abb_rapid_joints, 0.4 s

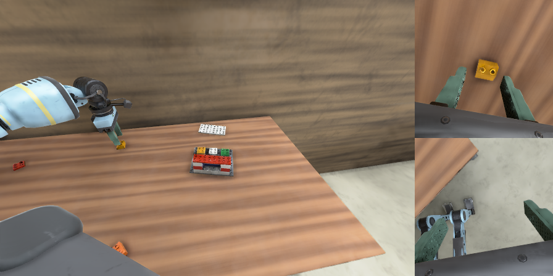R joints 134 78 -75 131 -72 107 -125, 362 -350 201, 1 0 -100, 0 -100 0, 110. L joints 120 73 -90 82 -90 87 -44, 513 542 49, 0 -1 -100, -80 -60 1, 50. Torso joints 309. Base. Head 21 42. Camera 222 30 456, 69 27 -67, 36 -93 0
T_ROB_R: MoveAbsJ [134.2,78.3,-75.2,130.6,-71.7,107.4,-124.7], vmax, fine, tool0;
T_ROB_R: g_MoveTo 110.0;
T_ROB_L: MoveAbsJ [120.0,73.0,-90.0,81.9,-90.0,86.8,-43.9], vmax, fine, tool0;
T_ROB_L: g_MoveTo 50.2;
Set_torso [308.5];
Set_base [0.0,0.0,0.0];
Set_head [21.1,42.0];

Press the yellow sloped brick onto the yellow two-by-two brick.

T_ROB_L: MoveAbsJ [116.8,73.2,-90.7,82.5,-90.5,83.0,-43.9], vmax, fine, tool0;
T_ROB_L: g_MoveTo 46.1;
